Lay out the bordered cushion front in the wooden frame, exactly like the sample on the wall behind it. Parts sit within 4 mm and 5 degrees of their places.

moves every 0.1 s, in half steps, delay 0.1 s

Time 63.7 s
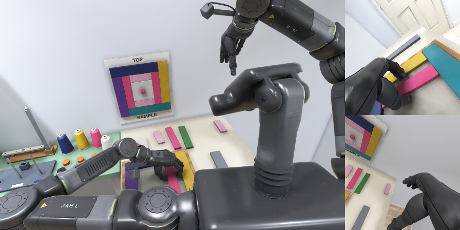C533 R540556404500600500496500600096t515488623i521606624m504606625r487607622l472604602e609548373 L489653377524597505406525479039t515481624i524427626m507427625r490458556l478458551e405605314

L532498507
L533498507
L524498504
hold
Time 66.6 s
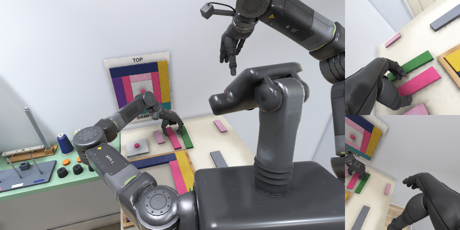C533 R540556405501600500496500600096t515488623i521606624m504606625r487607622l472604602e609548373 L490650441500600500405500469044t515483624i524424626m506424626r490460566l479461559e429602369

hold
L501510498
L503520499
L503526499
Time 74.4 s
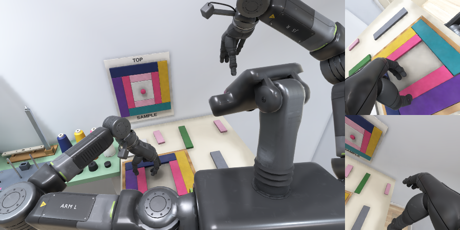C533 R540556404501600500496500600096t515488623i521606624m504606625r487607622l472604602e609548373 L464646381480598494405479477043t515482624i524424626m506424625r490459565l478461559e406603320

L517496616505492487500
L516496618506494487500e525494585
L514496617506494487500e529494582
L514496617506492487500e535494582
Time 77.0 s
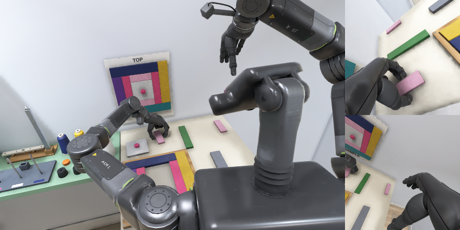C533 R540556404500600500496500600096t515488623i521606624m504606625r487607622l472604602e609548373 L472656443500600500406500466042t515482625i524425626m506425625r490459566l479461560e425606364

Lt500499500i500501500m500501500
Lt500494498i499501499m500501498r500500499l500500499
Lt501489497i499502498m500502498r500500497l500500497
L501482496t501488497i499504498m499504498
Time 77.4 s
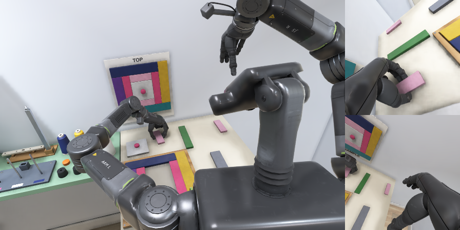C533 R540556405500600500496500600096t515488623i521606624m504606625r487607622l472604602e609548373 L472656443500600500406500466032t515478625i524431626m507431626r490459566l479461560e425606364

L502452494500502500500t501488497i499507498m499506498r500500497l501500497
L504436482500510500500r500500497
L506446460500524500500l500500498
L508466441500536500500r499500497l500500498
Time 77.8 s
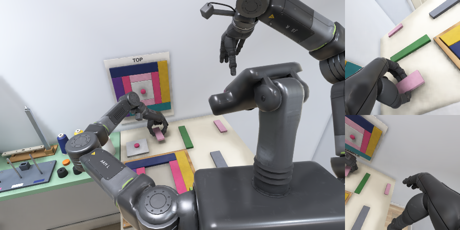C533 R540556405501600500496500600096t515488623i521606624m504606625r487607622l472604602e609548373 L472649442500600500405500468030t515476624i523431625m506431625r491460562l479460556e425604364

L507482437500540500500e487494483
L509490437500540500500t500489498r500500497l500499498e487494483
L509494437502540501500
L509498437502540501500r500499498l500499498
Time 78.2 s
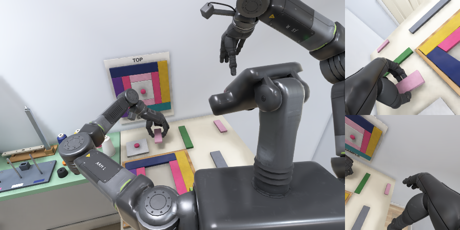C533 R540556404500600500496500600096t515488623i521606624m504606625r487607622l472604602e609548373 L473644430500600501400500494030t515476624i523431625m506431625r490460559l479460554e422602360

L508496439500540500500
L506498439500540500500
L508498439500540500500r500499499l500499499
L508498439501540498500
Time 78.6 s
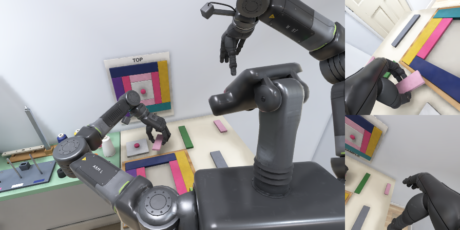C533 R540556404500600500496500600096t515488623i521606624m504606625r487607622l472604602e609548373 L475644418500600502402500521030t515476624i523432625m506431625r490459557l478459552e420603357

L508496439501538498500
L508498439502538501500r499499499e492496487
L508498439502540501500e493494489
L508496439500540500500
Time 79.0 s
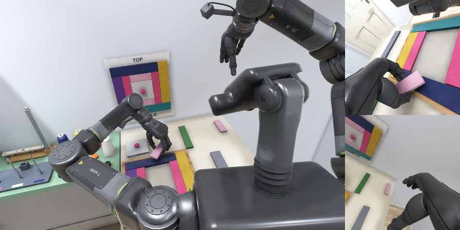C533 R540556405501600500496500600096t515488623i521606624m504606625r487607622l472604602e609548373 L476644406501600503412500547030t515476624i523432625m506431625r490458556l478458551e418604354

L507498437499540497500
L506496439501540498500
L506498439501540498500
L508498439500540500500
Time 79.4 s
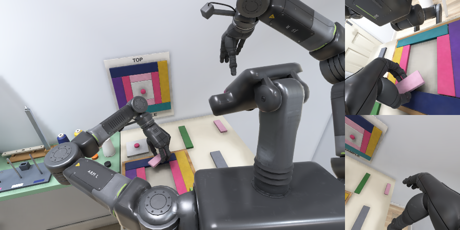C533 R540556405500600500496500600096t515488623i521606624m504606625r487607622l472604602e609548373 L477644394503600503428500570030t515476624i523432625m506431625r489458556l478458551e416604352

L508498439500540500500
L508498439500540500500e494496492
L508498441501538498500
L508500435501538498500
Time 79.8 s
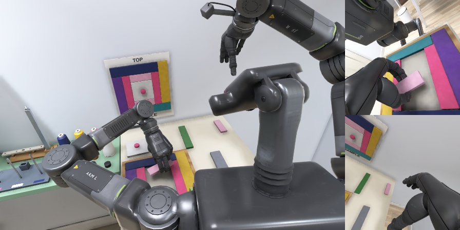C533 R540556405500600500496500600096t515488623i521606624m504606625r487607622l472604602e609548373 L478644382504600503451500587030t515476624i523432625m506431625r489458556l478458551e415604350

L510506423498538499500
L509512425498530499500
L509518444500518500500
L505516468500508500500
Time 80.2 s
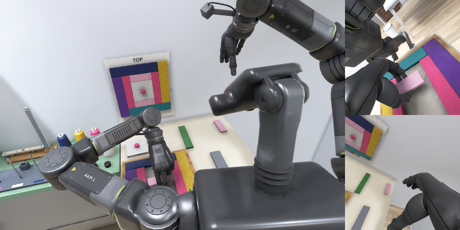C533 R540556404500600500496500600096t515488623i521606624m504606625r487607622l472604602e609548373 L480646368506600501474500597030t515476624i523432625m506431625r489458556l478458551e414605348

L503510486
hold
L503498499
hold
